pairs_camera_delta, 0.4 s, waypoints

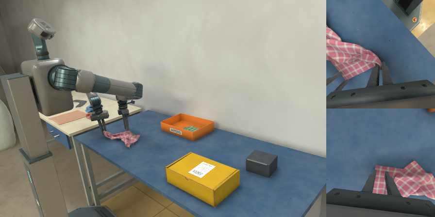R -283 154 1947, 11 94 31, 39 25 -89, 32. L -447 184 1906, 18 92 35, -98 19 0, 10. Base. Camera 751, -11 -95 -31

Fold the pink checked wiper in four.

R: position x=+2 y=+9 z=+3 | L: rotation rx=+0.1 ry=+0.0 rz=+0.1 grip=-5 | base forward=+0 left=+0 turn_left=+0.0
